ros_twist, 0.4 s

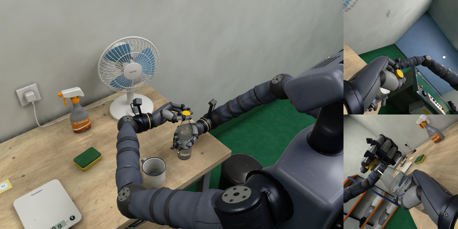R 505 14 972, -64 76 3, 76 64 2, 13, tips 16 28 121, 21 60 123, 5 51 124, -12 56 120, -27 90 109. L 520 -22 1084, -79 -61 -9, -61 79 0, 3, tips 16 -38 122, 15 -65 123, 6 -48 66, -10 -41 57, -22 -41 52. Camera -119 570 1849, 59 -47 -66, -62 -78 0

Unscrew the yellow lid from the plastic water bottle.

right_twist: {linear: {x: 0.000, y: 0.000, z: 0.000}, angular: {x: 0.00, y: 0.00, z: 0.00}}
right_gripper: {position: 0.000}
right_thumb: {thumb_x: 0.000, thumb_y: 0.000, thumb_z: 0.000}
right_index: {index_x: -0.001, index_y: 0.003, index_z: 0.001}
right_middle: {middle_x: 0.000, middle_y: 0.000, middle_z: 0.000}
right_ring: {ring_x: 0.000, ring_y: 0.000, ring_z: 0.000}
right_little: {little_x: 0.000, little_y: 0.000, little_z: 0.000}
left_twist: {linear: {x: -0.002, y: -0.004, z: -0.002}, angular: {x: 0.00, y: 0.00, z: 0.00}}
left_gripper: {position: 0.000}
left_thumb: {thumb_x: 0.000, thumb_y: 0.000, thumb_z: 0.000}
left_index: {index_x: 0.000, index_y: 0.000, index_z: 0.000}
left_middle: {middle_x: 0.000, middle_y: 0.000, middle_z: 0.000}
left_ring: {ring_x: -0.002, ring_y: -0.002, ring_z: -0.002}
left_little: {little_x: 0.000, little_y: 0.000, little_z: 0.000}
